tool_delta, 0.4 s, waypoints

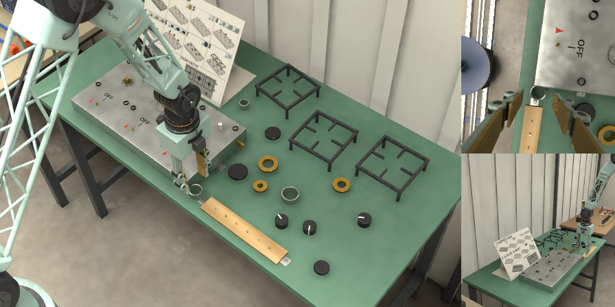R -192 1349 1015, 0 100 1, 67 -1 74, 64. Camera 1435, -5 78 63, 100 6 0

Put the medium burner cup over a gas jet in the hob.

R502500554501499504491
